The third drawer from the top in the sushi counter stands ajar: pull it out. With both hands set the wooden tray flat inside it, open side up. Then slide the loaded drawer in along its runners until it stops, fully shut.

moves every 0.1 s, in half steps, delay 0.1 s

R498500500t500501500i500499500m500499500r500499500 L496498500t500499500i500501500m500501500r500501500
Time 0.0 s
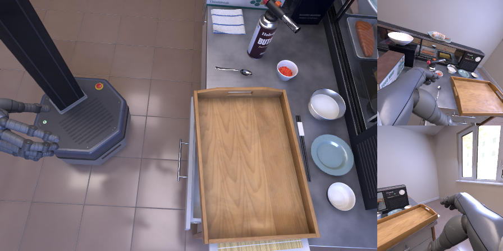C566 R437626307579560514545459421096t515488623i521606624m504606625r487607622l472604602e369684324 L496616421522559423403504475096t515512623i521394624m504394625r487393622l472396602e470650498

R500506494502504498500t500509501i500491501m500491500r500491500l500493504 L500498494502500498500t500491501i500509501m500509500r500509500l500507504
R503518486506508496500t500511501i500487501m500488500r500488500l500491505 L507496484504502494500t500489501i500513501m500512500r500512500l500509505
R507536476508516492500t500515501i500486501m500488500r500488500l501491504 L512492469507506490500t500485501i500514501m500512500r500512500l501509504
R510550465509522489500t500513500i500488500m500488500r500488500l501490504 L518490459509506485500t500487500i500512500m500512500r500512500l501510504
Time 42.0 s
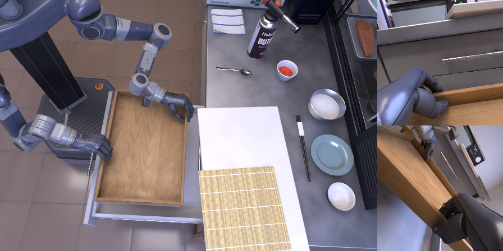C566 R437746331534590472594466505006t515532624i522553625m503553625r487554621l473557609e348768352 L514744367543575450410540482007t515470624i520448625m505448625r486447622l472438609e484731463

R496540502e500542502 L500542502e500546496
R496536502e502542498 L500538502e500544496
R496536500e502542498 L500536502e502542494
R496536500e502542500 L500538502e502544494
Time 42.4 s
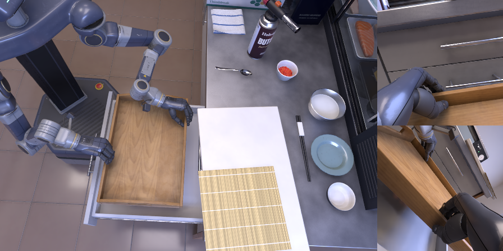C566 R437755331534590472594466505006t515532624i522553625m503553625r487554621l473557609e348777352 L514754367543575450410540482007t515470624i520448625m505448625r486447622l472438609e483741463

R496538500e502542500 L500540500e500544494
R496538500e500542502 L500540502e500544494
R494538500e500542502 L498538502e500544496
R496534500e504540498 L498534502e502542494
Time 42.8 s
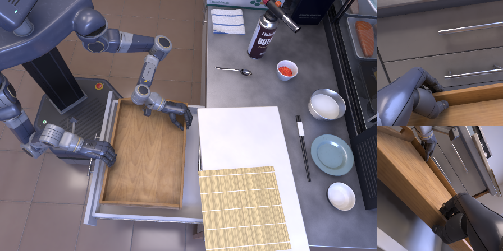C566 R437765331534590472594466505006t515532624i522553625m503553625r487554621l473557609e348787352 L514763367543575450410540482007t515470624i520448625m505448625r486447622l472438609e484750463

R496528500e508538492 L500530502e504540494
R496522500e507532488 L500522500e504534494
R496512500e504522496 L500514500e502522494
R496504500500502498500e500510502 L500504502e500510496
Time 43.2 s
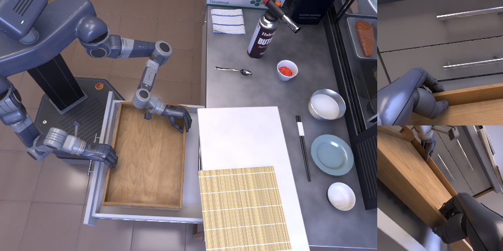C566 R437772331534590472594466505006t515532624i522553625m503553625r487554621l473558609e349795351 L514771367543575450410540482007t515470624i520448625m505448625r486447622l472438609e484759463

R496498502
hold
hold
R508504500 L512506501
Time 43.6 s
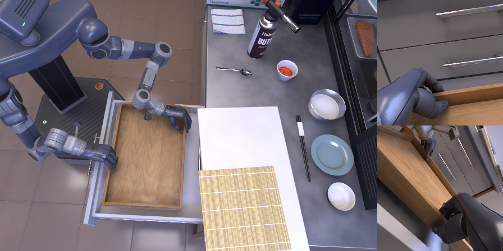C566 R437773331534590472594466505006t515532624i522553625m503553625r487554621l473558609e349796351 L514772367544575450410540482007t515470624i520449625m505448625r486447622l472438609e484760462

R520512499 L524514501500496500500
R534522498502502500500 L538524500502496500500
R544530498504502500500 L548532497
R544538498 L548540499502496500500
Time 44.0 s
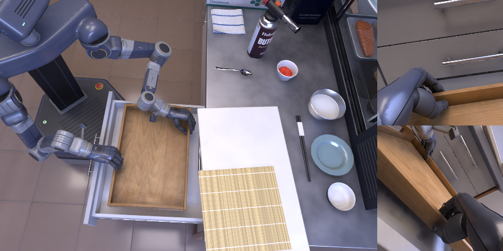C566 R443778330533590473594467504006t515532624i522553625m503553625r487554621l473558609e350796351 L520776366543576451410540483007t515470624i520449625m505448625r486447622l472438609e483760464

R538542498 L542542500i499519491r502510495e498506500
R524540501502502498500 L528540501502494498500e500506496
R512536501 L516536501
R504528500t503536483m502487492r502488493 L506530502500496498500
